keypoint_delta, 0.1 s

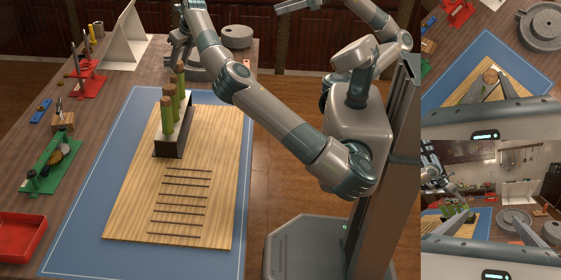R 273 640 1686, -95 31 0, 8 25 97, 128. L -123 755 1446, -26 92 29, 73 0 68, 45. Base. Camera 996, 0 61 79, 100 0 0

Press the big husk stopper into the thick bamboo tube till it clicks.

R500500500500500500500500500 L499513500495500493509500507 B500500500
